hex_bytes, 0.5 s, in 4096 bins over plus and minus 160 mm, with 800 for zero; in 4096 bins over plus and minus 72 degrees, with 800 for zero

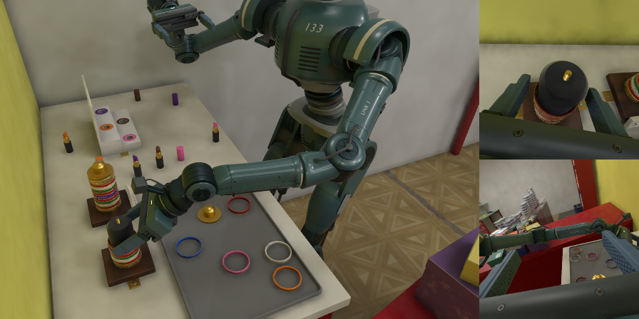R -124 321 982, 48 7 -88, -88 8 -47, 110. L -242 613 578, -79 60 -9, -11 0 99, 75. Base. Camera 703, 0 59 81, 100 0 0

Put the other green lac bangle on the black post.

80080080080080080000075380E6CE800800800510800800800
